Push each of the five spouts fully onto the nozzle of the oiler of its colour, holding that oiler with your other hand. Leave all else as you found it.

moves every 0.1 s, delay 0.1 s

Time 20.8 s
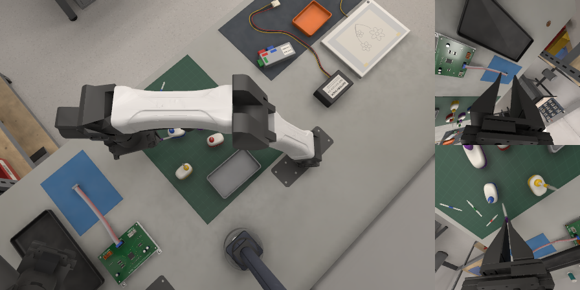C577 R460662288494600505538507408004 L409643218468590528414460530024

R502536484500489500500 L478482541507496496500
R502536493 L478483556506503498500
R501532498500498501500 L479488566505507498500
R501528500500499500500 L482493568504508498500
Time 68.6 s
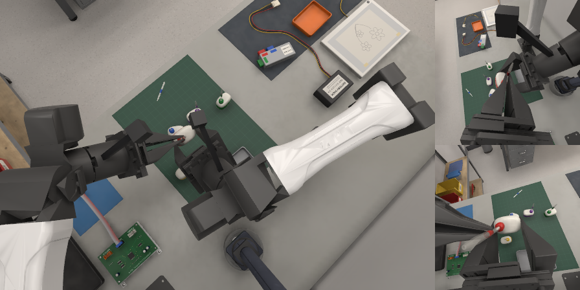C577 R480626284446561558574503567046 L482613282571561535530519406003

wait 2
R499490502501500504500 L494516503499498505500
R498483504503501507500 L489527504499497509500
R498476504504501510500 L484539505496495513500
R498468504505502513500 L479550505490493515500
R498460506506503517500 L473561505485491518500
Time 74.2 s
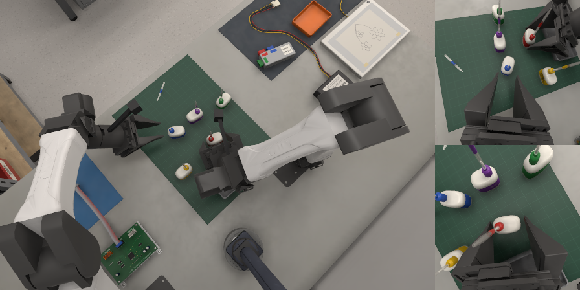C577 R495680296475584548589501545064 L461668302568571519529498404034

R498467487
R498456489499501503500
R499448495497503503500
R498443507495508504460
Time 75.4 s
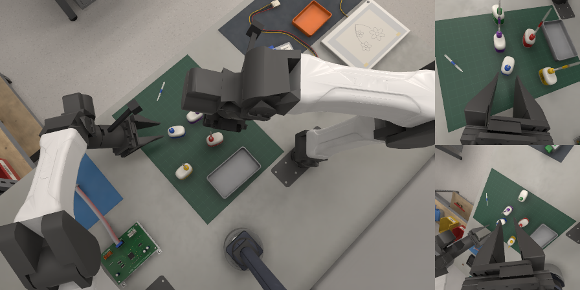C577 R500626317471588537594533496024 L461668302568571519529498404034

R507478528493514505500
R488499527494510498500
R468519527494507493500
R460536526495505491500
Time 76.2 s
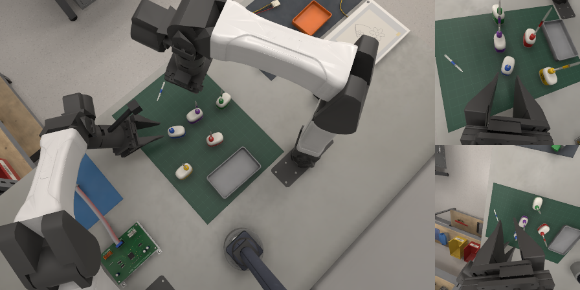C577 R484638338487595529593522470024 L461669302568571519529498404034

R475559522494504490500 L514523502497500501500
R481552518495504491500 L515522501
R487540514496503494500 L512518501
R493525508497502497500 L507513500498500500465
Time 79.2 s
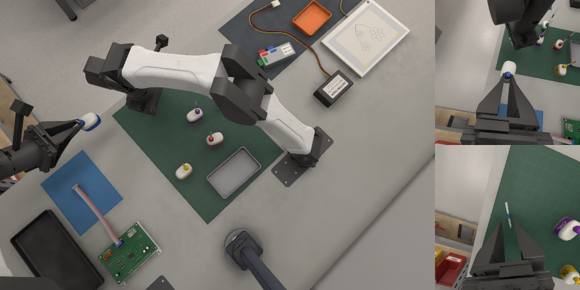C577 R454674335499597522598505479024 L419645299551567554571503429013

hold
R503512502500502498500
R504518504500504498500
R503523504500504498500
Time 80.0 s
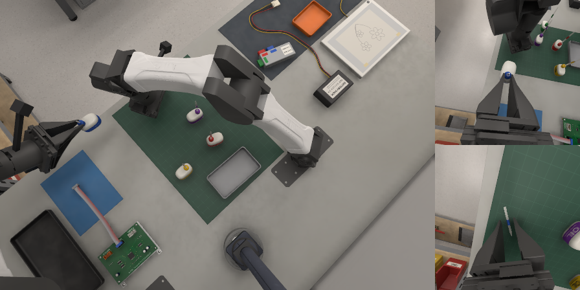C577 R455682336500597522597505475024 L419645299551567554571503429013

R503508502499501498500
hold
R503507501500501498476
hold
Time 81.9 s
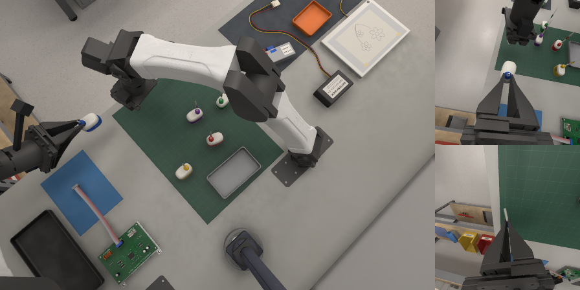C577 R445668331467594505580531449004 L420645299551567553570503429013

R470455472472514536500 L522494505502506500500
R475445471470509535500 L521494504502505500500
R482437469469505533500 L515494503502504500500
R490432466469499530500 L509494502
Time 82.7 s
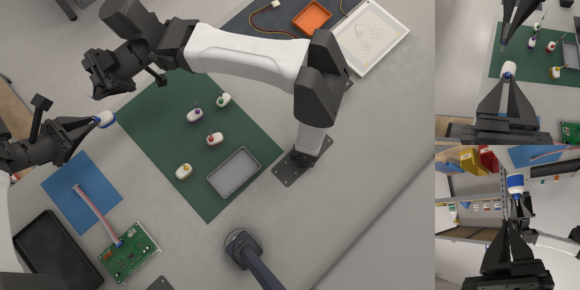C577 R431628306414529458549523416004 L428645301555567550565503424013

R487494479493496505500
R485503483
R487507487
R491506493
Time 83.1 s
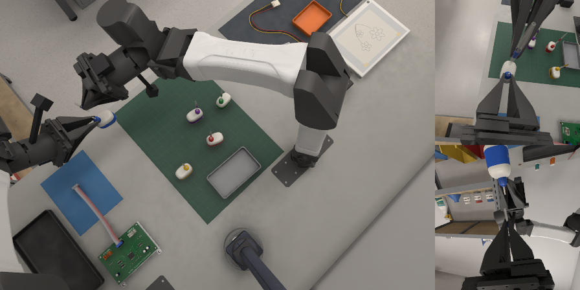C577 R428625298415519452551519417004 L428645301555567550565503424013

hold
R496500500
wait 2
L501491500502500501500
R497499500499501500500 L500489499502499502500
R498499500 L500487499502498502500
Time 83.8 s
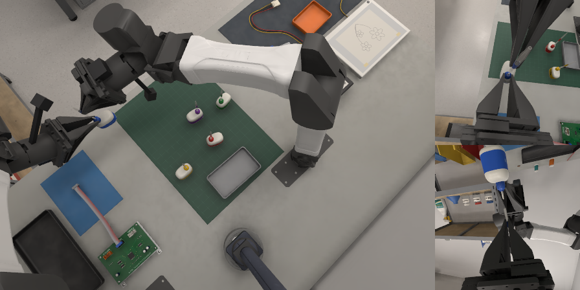C577 R427626297415520451552519417004 L428645301555567550565503424013

R498499500499501500500 L500486500501498502500
R498499499499500500500 L501489500501499502500
hold
hold
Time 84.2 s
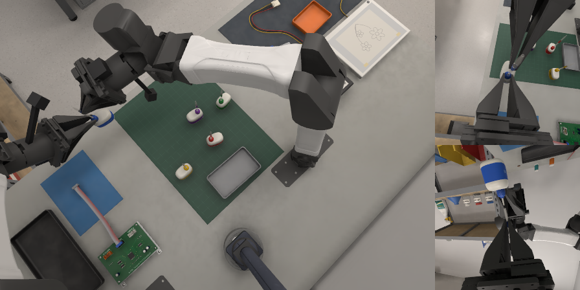C577 R427626297415520452551517416004 L428643301553567551566504425013

R498499500 L501490500
L501488500502499501500
R498499499
L501490500
hold
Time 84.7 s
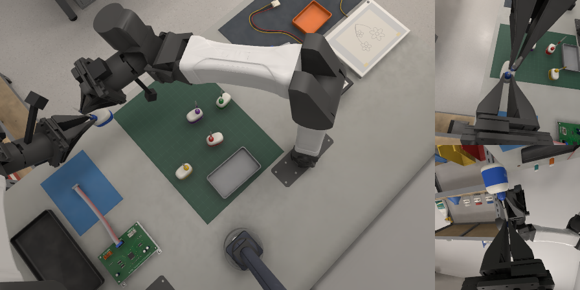C577 R427626298415520452551517416004 L428641301553567552567505426013

hold
R498499500 L502490500
L502487499502499502500
L502487499
L502489500503500501500
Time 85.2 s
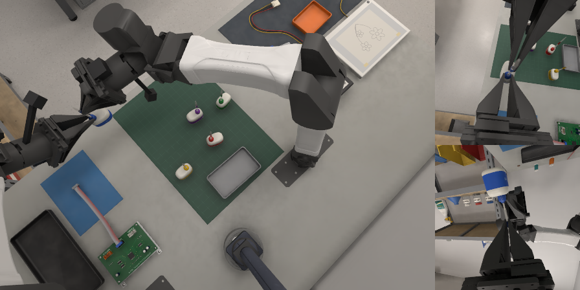C577 R427626298415520452552517416004 L428640301551568552568505426013

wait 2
R502518501499501495500 L504484501505501499500
R506536502498502491500 L505477502508502498500
R511552501496503485500 L507467503511503496500
R516566501494503478500 L510456503515504495500
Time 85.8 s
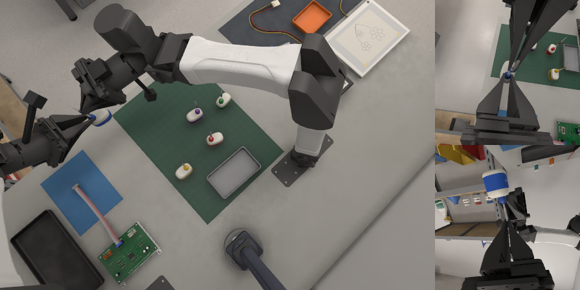C577 R427627298414519452551518416004 L428640301551568553568506427013

R522581501492504472500 L512446504519505494500
R527594500491505467500 L514438504522506493500
R528596500491505466500 L515436504523506493500
hold
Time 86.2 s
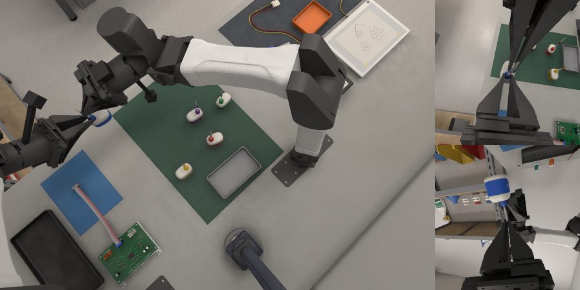C577 R427629298415519452551517416004 L428639300552567553568505427013

hold
R525587501 L512437504522506494500
R520573500493504473500 L510447505519505495500
R513556501495504480500 L509458505515504497500
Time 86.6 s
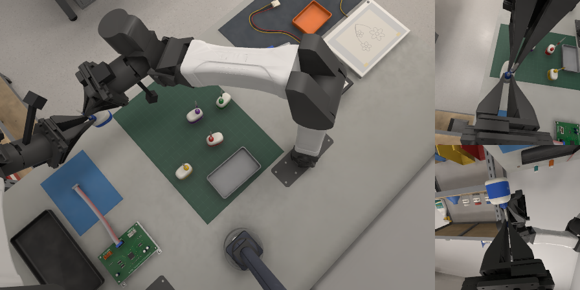C577 R428630297415520452552517416004 L428640300552567552568504427013

R508540501497503486500 L505470505511502498500
R503523502498502493500 L502482504507501500500
R500503502500501500500 L500495502503500502500
R498487499502500506500 L497506500499499503500
R498484500502500507500 L497508500498499503500
R499485501502500506500
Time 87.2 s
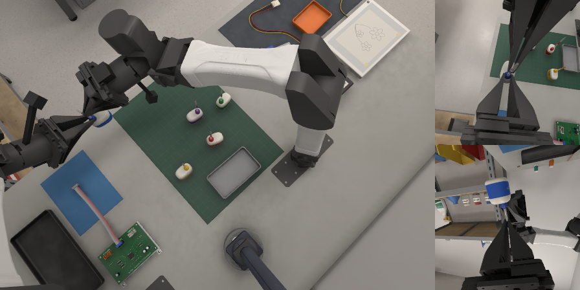C577 R427628297415518451552519417004 L428641300552568552568504427013

R500492500501500503500 L499503500499500502500
R501499500500500501500 L500499500501500501500
R501500500 L500498501
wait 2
R501499499500500500516
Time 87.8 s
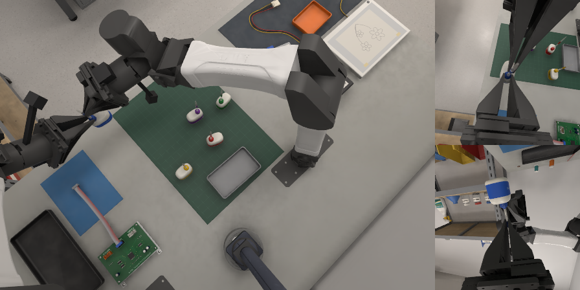C577 R427629298414518452551519416004 L428641300552568552568504427013

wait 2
R501499501
R502499501
R507498504
R514497509500501500500 L501498501501501501500
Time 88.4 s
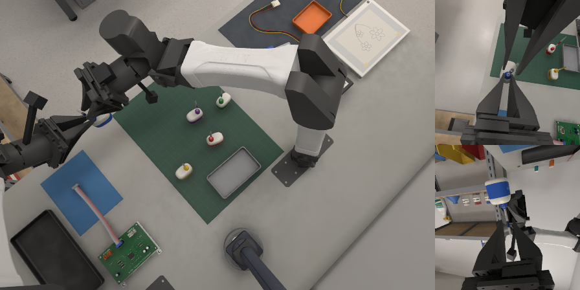C577 R427629298414518452551519416020 L428641300552568552568505427013

R524494518500502500500 L508504503500503501500
R531492526500504500500 L517512507499506501500
R535492538500507500500 L531523511498511501500
R537495546501511500540 L543531512497516501500
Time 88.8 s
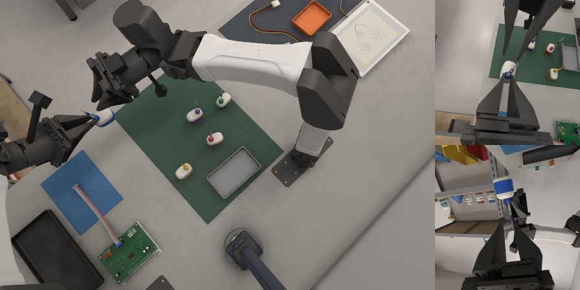C577 R434628304413518454549519415020 L431642301553569550565505424013

R537497550501513501540 L551535509496518501500
R537498549501514501540 L556537506496519501500
R530498539501512501533 L555537501497518501500
R522498525501508501500 L550537499498517501500
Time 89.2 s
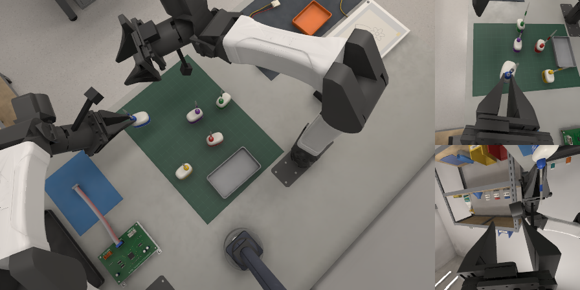C577 R448627324406518470533519408060 L450654304563571533546500411013

R513498514501505501500 L540539497497513500500
R506497505 L528542494496509500500
L516539495497505500500
L506533497
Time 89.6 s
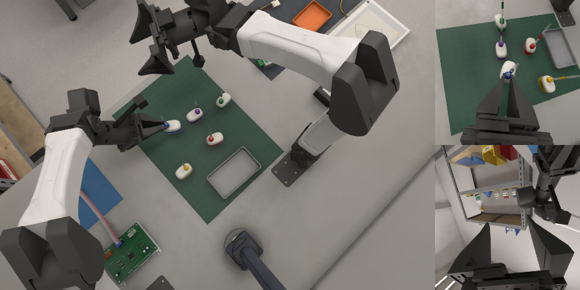C577 R453627331404518477526519405075 L466667304567571520530498405013

L502526498
L501520498
hold
hold
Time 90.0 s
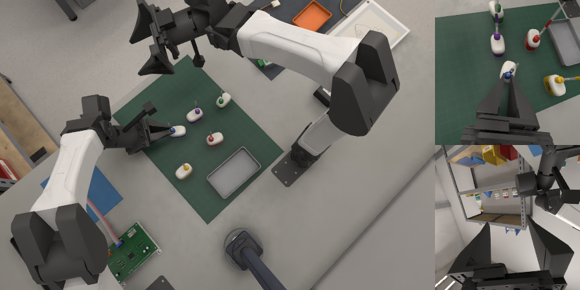C577 R453627331404518477526519405075 L467675303568571518529498404013

L500509498498501501500
hold
hold
L499509498498500501518
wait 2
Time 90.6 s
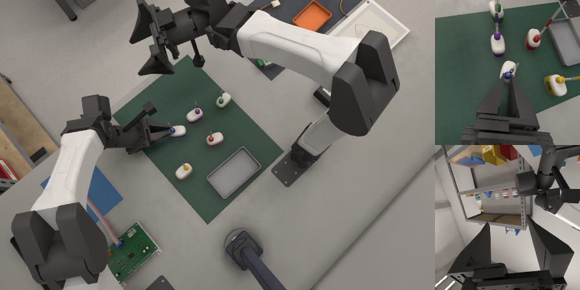C577 R453627331404518477526519405075 L467675303568571519528498404021

hold
L499507498
L497498499500501501500
L494486499502501501500
L486476499502500501500
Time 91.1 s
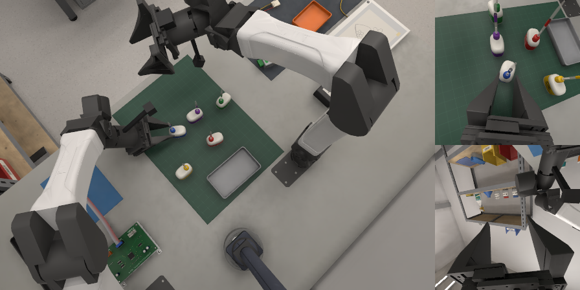C577 R453627331404518477526519405075 L467675303568571518528498404031

L476467496502498500500
L467457493503495501500
L461450488504492501540
L460449483503490500540
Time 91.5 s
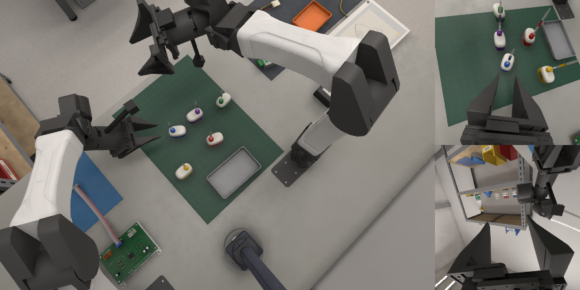C577 R453627331404518477526519405075 L457665300567572520532497405033

L462456479501489500531
L471466480500491500500
L482475483500494500500
L490486489500496499500
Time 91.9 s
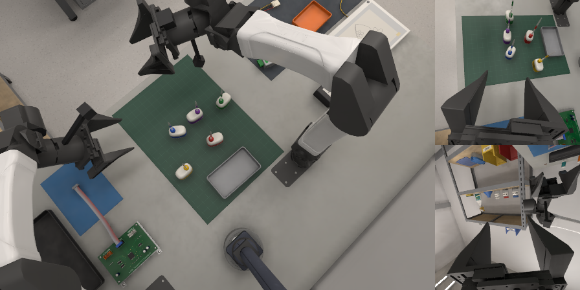C577 R453627331404518477526519405075 L444650293563572530544499410075

L497493494
hold
L501496498501500500500
hold
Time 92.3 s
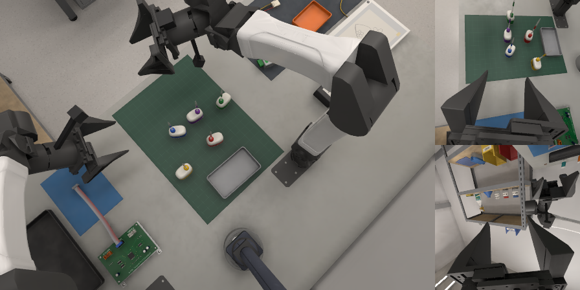C577 R453627331404518477526519405075 L442649292563572531546498411075

hold
hold
hold
hold
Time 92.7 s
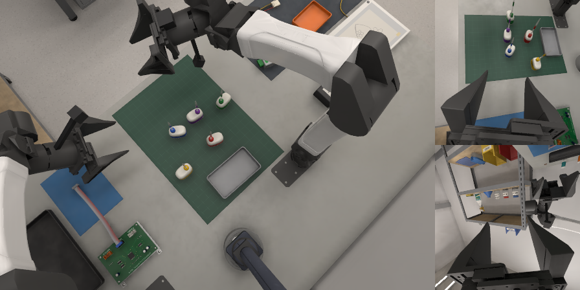C577 R453627331404518477526519405075 L442649292563572531546498411075

hold
hold
hold
hold
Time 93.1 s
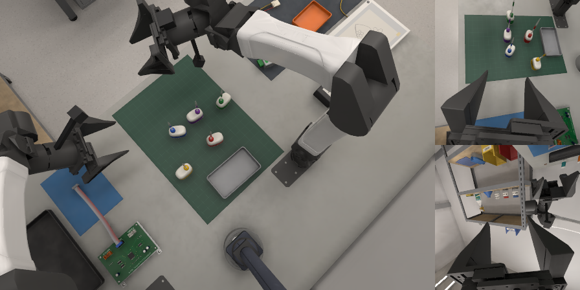C577 R453627331404518477526519405075 L442649292563572531546498411075

done
